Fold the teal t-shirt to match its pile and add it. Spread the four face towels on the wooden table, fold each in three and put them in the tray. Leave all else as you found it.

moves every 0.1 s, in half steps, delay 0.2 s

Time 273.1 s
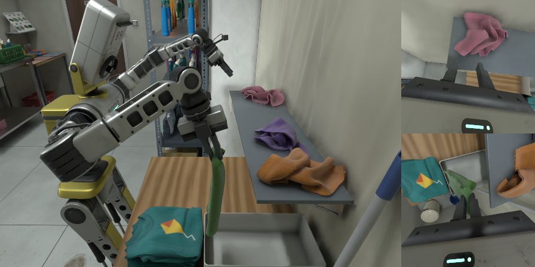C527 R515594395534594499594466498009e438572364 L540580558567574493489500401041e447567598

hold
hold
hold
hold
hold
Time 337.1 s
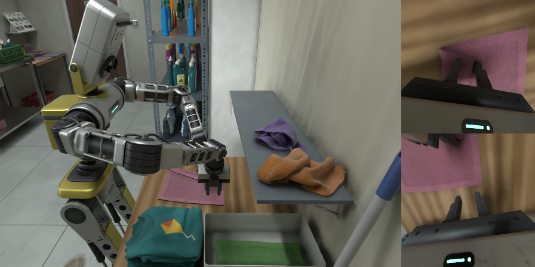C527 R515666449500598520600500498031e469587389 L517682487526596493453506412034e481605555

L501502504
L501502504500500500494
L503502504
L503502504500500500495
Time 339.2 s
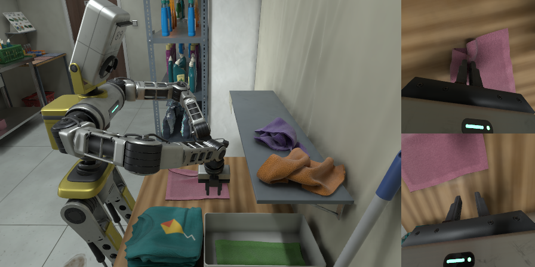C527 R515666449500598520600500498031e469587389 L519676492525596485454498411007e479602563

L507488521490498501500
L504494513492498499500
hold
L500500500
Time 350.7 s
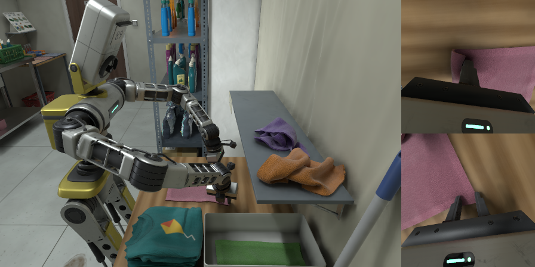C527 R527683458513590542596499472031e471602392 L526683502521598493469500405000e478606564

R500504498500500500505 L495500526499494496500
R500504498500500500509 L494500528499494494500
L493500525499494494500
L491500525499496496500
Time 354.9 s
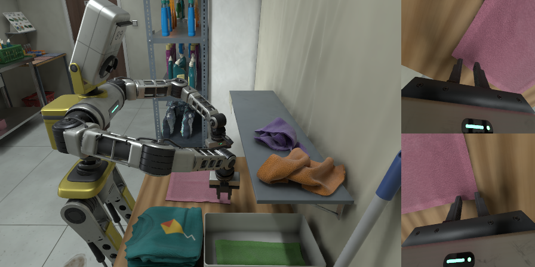C527 R526678458503597523600499491030e475596400 L525677516503600494405501469026e477600571

R498500502494494501500 L509504493508526503503
R498500502494496501500 L507504495508526503500
R500500500496496499500 L507504495506522501500
R500500500496496499500 L507502495504518501500
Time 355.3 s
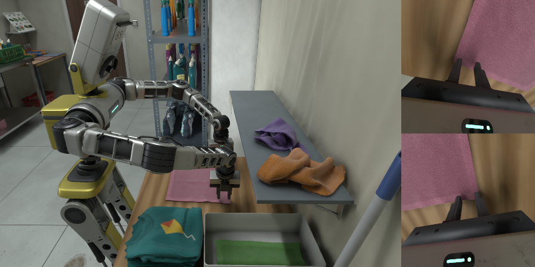C527 R526678458501598520600500495030e476596402 L526678515501600499401500487029e479600565

L504502497504514501500
hold
L502500500
hold
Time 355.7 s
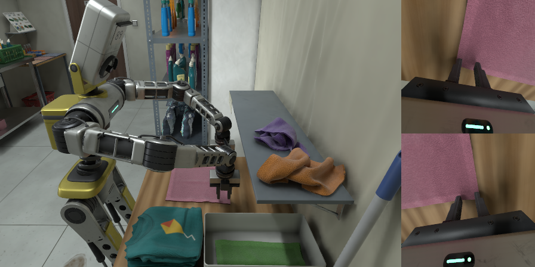C527 R526678458501599517600500498030e477596404 L528679514500600503400500502029e480601562

hold
R508500503 L508500499
R514502504 L514502500
R510508503 L512508500
R506514501 L506514501
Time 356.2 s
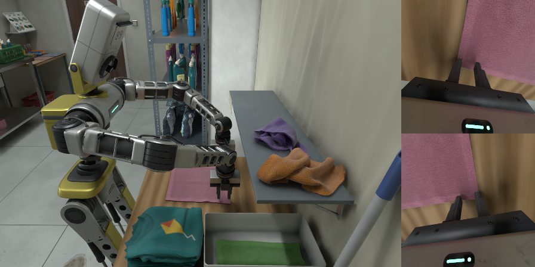C527 R527678458501599517600500497030e477596404 L529678514500600503400500502029e480601561

R502518500 L502518500
R500518500 L502520500
R500518500 L500518500
R500514500 L500514500
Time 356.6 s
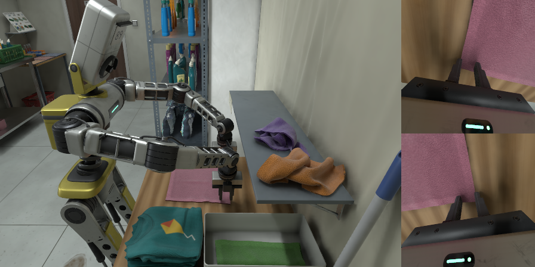C527 R528681459501598517600500497030e477598406 L530681514500600503400500502029e480603559

R500508500 L500508500
R500504500500500500494 L500504500500500500495
R498504500 L498506500
R496504501500500500495 L496506499500500500494
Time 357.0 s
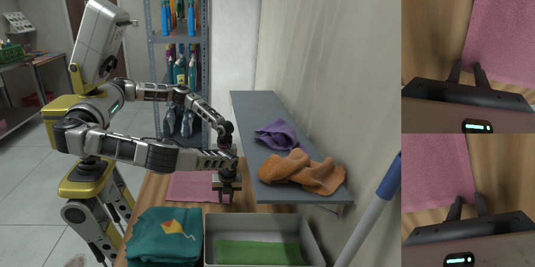C527 R528683459501598517600500497030e477600407 L530684514500600503400500502029e480604558

R496504501 L494504499
R494504499500500500495 L494504501500500500495
R492504499 L492506501
R492504499500500502493 L492506501500500502493
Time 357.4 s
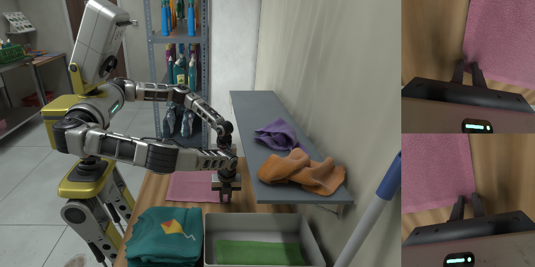C527 R528683459501598517600499497019e477599407 L530684514500600503400500502019e480604559

R492504499500500502493 L492504501500500502493
R492504499 L490506501
R492504499
R494504499498500500495
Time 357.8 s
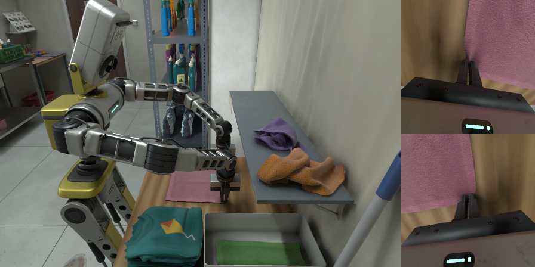C527 R527683459501598517600500497006e477599406 L529684514500600503400500502006e480604560

hold
hold
R498494500500498500500 L496494503500500498500
R496484499501500496500 L494486503501500496500
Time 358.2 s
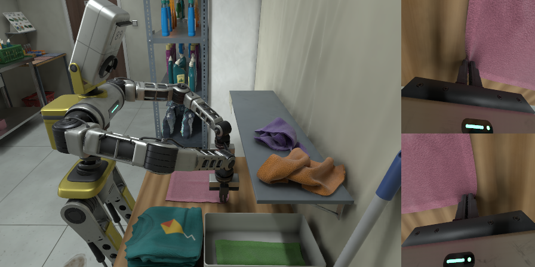C527 R526683459501599517600499497003e477599405 L528684514500600503400500502006e480604560

R494478499499500494500 L494480503499500494500
R492480501499500492500 L492480501499500492500e495478520
R490482503499500492500 L490480503499502492500
R488482500497500490500 L488482502497502492500
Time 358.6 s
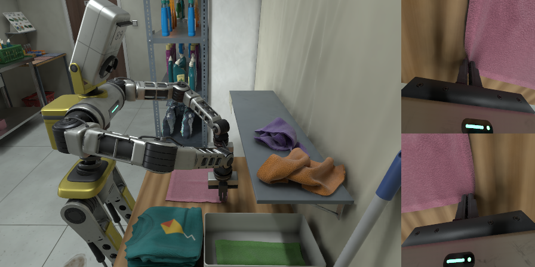C527 R525680459504599517600497498003e477596403 L527681514503600502400503502005e479602563

R484484502497500490500 L483484504497500490500
R481486504497500490500 L479484503497500490500
R480486501499500490500e495472491 L478486501497500490500
R480488501499500490500 L480488501497500490500
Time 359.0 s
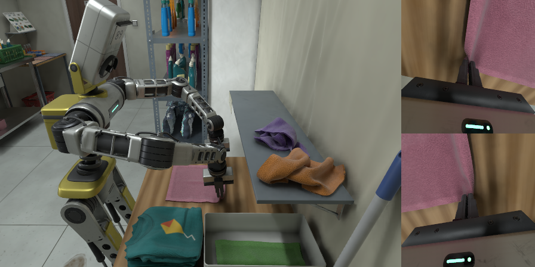C527 R523677459510598515599490498003e475591400 L525678515509600501400509503005e478598569

R488492502499500492500 L486494502499500494500
hold
hold
hold
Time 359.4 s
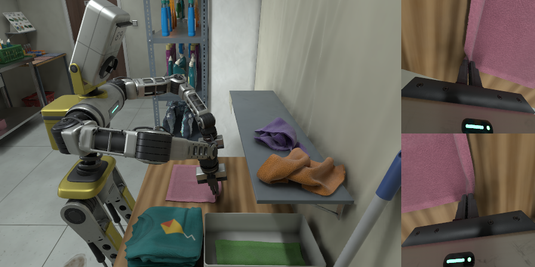C527 R518674460518597515598483498003e474586398 L520675515517599499401517502005e475596574

hold
R488496502499500494500 L490496501499500494500
R477494503500500488500 L477492503498502488500
R473492505498500486500 L471490504498502486500
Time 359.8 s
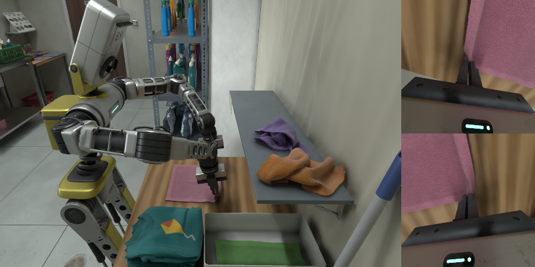C527 R518674460518597514598482498003e474586398 L520675515517599499401517502005e475596574

R473494505498502488500 L471494504498500488500
R473496503498502488500 L473498505498500488500e487492519
R473498503498500486500 L473500505498500488500
R473502505498500486500 L471500504498500488500
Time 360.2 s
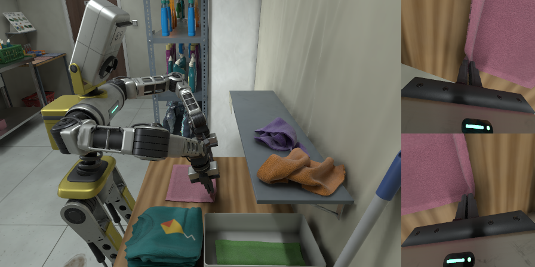C527 R513673461527595513596473498003e473583397 L514673516526596497404526503005e472595579

R475504505498500488500 L473502505498500488500
R475506503498500488500 L475506505498502488500
R478508501498500488500 L475508503498502488500
R480510501498500488500 L477510503498500488500
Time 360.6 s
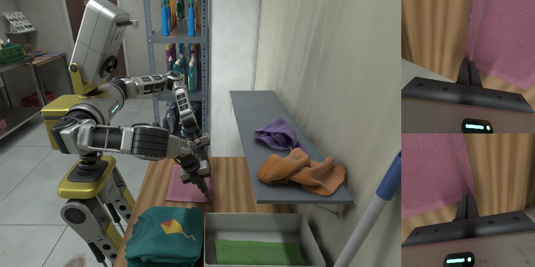C527 R507673462536592512593464498003e473583396 L509673517536593495407536502005e469594583

R481510504500500488500 L479510503500500488500
R483512504499502490500 L481512504499500490500
R486514502499502490500 L486514502497500492500
R488516502499500492500 L488516502497500492495
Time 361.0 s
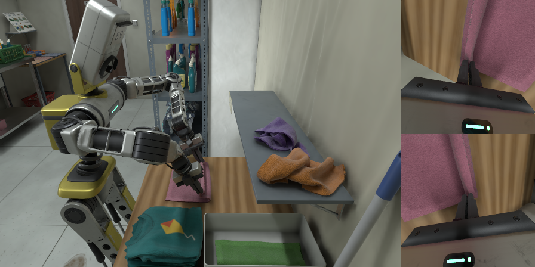C527 R503675462545589511589455498003e473586396 L504675518544589494410544502005e467598586

R490516501497500492500e506516513 L490516501499500492500
R494518501497500492500 L492516499499500492500
R496516501499500494500 L496516499499502494500
R498510500501500496500 L498512500
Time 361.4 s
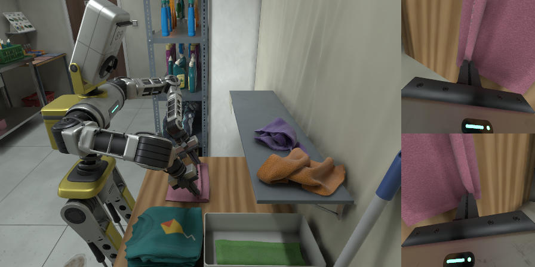C527 R500678463550586510587450498003e474590398 L501678518549587492413550501003e465601588

R500504500
hold
hold
R500504498500500500513 L500504500500500500513
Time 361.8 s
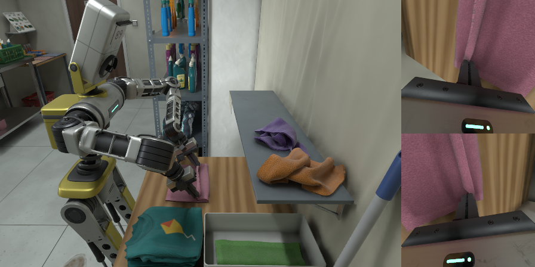C527 R499680463553584509584446498003e475593399 L500680518552585492415553502003e465603588

hold
R496504499 L496504501
R490500501 L490502501
R482500502 L482500500
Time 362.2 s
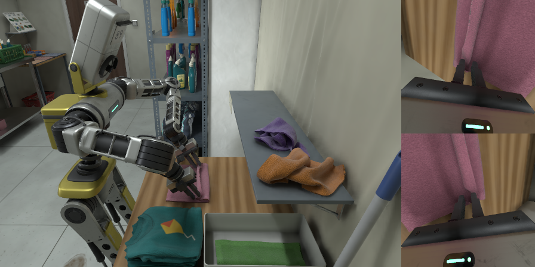C527 R499681463553584509584447498016e475593398 L500681518553585492415553502016e465603588

R478498501 L478498501
R476498501 L476498501
R476498501 L476498501
R480500499 L480500499
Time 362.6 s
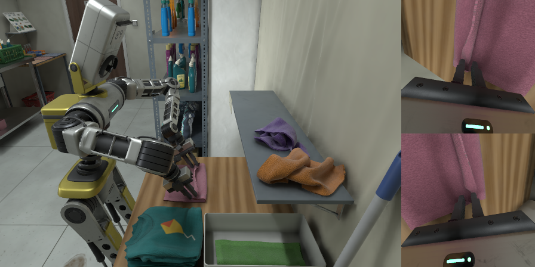C527 R495681463553584509584446498016e475594398 L496681518552585492415553502016e464604588

R486500500500500502500 L486500500
R490496499499500504500 L490496501499498504500
R492490501501500508503e500480500 L492490501501498508503e506482499
R492484501500500512500 L494484499502500512500
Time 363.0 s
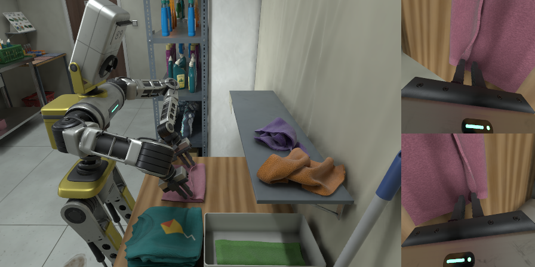C527 R491680463553585509585447498016e475595398 L492680518552585492415552502016e463605589

R490482499500500514500 L490482499502500514504
R488480500502500516500 L486482500502500516500
R486480500502500518503 L484482500504498519506
R484484502501498520500 L484482500503498521500
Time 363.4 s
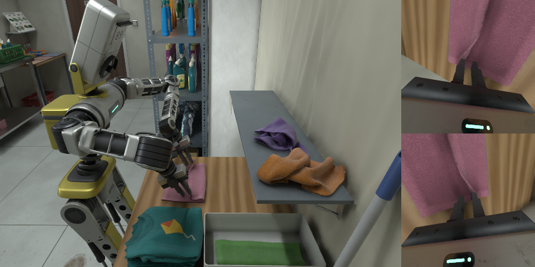C527 R489677463545589510589455498019e474590397 L490677518544590493410544502016e464601589

R482488502501498520500 L484486500503500521500
R482490502501500520500 L482490502502500518500
R482492502501500520504 L482494502502500518504
R482494502501500520500 L482496502503498521500
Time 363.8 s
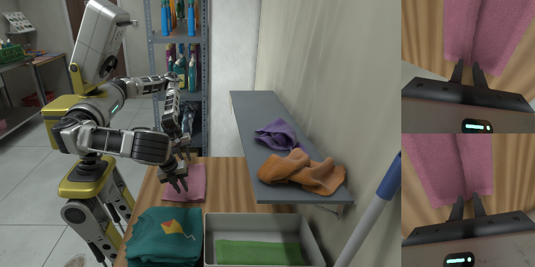C527 R485674463531594511595469498022e473585395 L486674518530595496405531502022e465597588

R480494501502500518500 L482494502503498521500
R477496503502500518500e498486498 L480494501503500521500
R477496503501500520504 L477496503502500518503
R480498501502500518500 L477498503502500518500
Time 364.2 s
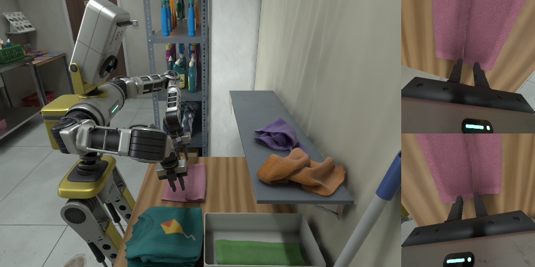C527 R481672463517598512599483498026e472583394 L482672519516599498401516502026e466595588

R482498502502500516500 L480498501502500516500
R484500502500500514500 L486498500502500512500
R490500503501500510500 L490500501501500510500
R494500501 L494500501
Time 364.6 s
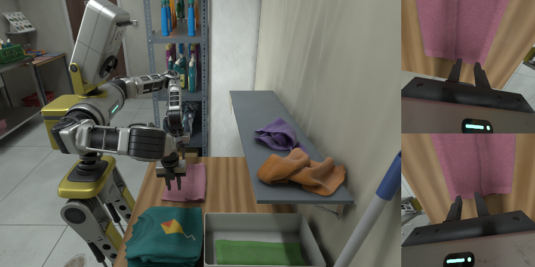C527 R477672464504599513600496498030e472582394 L478672519503600499400503502029e466594588

hold
hold
hold
R492504501 L492506501
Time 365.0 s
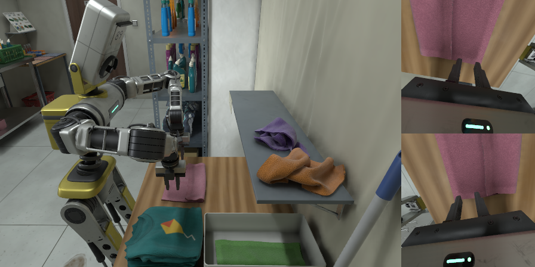C527 R475672464501599514600500498030e472582394 L477672519500600499400500502029e466594587

R480510501 L482512500
R469520502 L474520501e503504494
R466528502 L470528500e503508494
R476534501 L478532499e503516494
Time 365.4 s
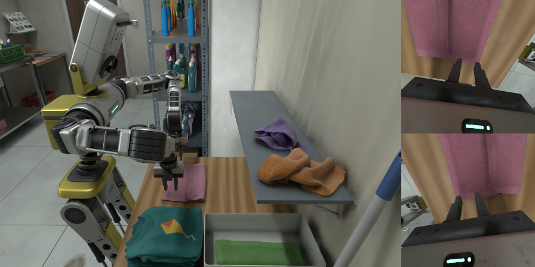C527 R473673464501599514600499498030e472583394 L474673519500600499400500502029e466595588

R488534500 L488536500e503520494
R494532499 L498532502e500520498
R498524500 L500522500
R500518500 L500516500
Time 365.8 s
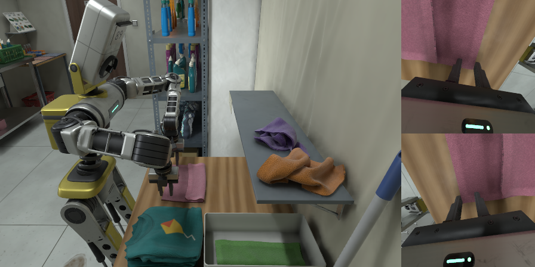C527 R468679465501599514600499498030e473587396 L470680519500600499400500502029e467598587

R500514500 L500514500
L500508500
R500506500500500500494 L500504500502500500495
R502506500 L502504500
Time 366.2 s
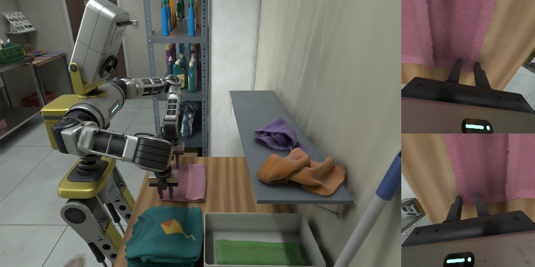C527 R468683465501599514600499498030e474590396 L470684519500600499400500502029e467600586

R504506499500500502493 L504504501500500500490
R506506499 L506504501500500500495
R506506499500500500495 L506504501500500502497
R508506499 L508504501
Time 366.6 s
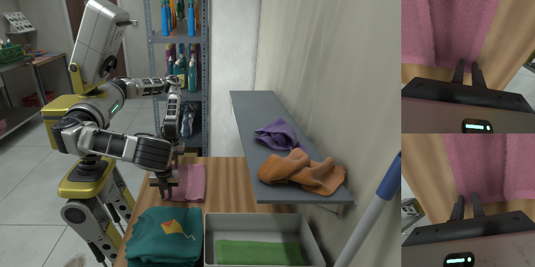C527 R468683465501599514600500498018e474590396 L470684519500600500400500502017e467600586

R508506499500500500493 L508504501500500500492
R512506500500500500493 L510504501500500500493
R510506499 L510506501500500500495
hold
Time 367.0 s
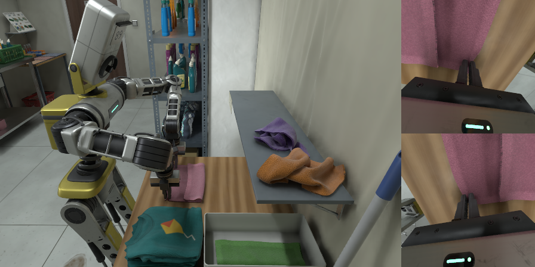C527 R470683465501599514600500498005e474590396 L472684519500600500400500502006e467600586

R506506499
hold
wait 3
L502498500
L500490500500500500520
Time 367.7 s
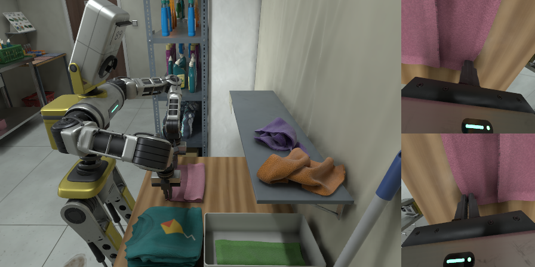C527 R470683465501599514600500498005e474590396 L472684519500600500400500502000e467600586

L496486501
L494484501500500500538
L494488499
L494492499
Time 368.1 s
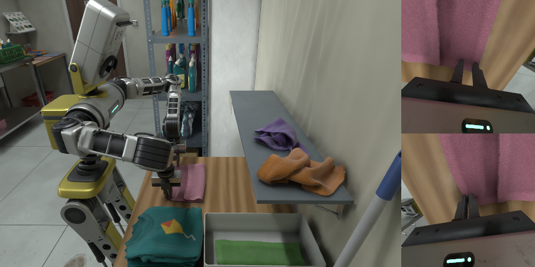C527 R470683465501599514600500498005e474590396 L472681520500600500400500502034e467599586

hold
hold
hold
hold
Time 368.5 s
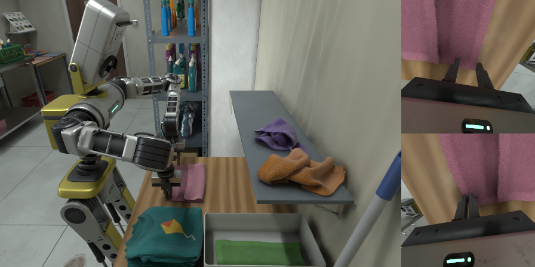C527 R471683465501599514600500498005e474590396 L471680520500600500400500502038e467598587

L502508498490500501500
L502514498480500501500
L500516500484500500500
L500514498
L500510498
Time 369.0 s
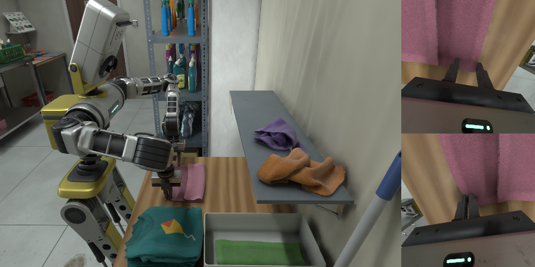C527 R471683465501599514600500498005e474590396 L471682519500600491400500502038e464599590

L500506500
L500504500
L500504500500500502495
L502504500
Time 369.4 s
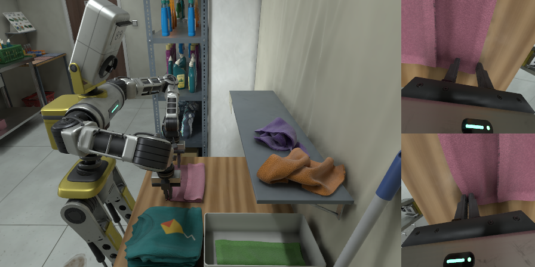C527 R471683465501599514600500498005e474590396 L471683519500599490400500502038e463601591

L504504501500500500496
hold
L504502501500498500496
hold
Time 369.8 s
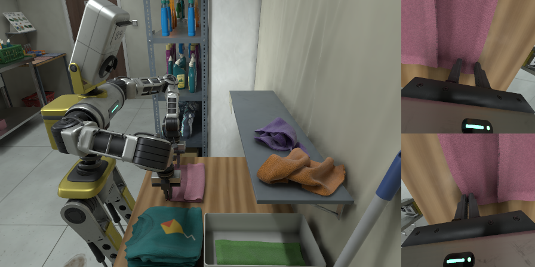C527 R471683465501599514600500498005e474590396 L471683519500599489400500502029e463601591

L504504501500500502496
L506504501
L506502501500500500496
L506504501
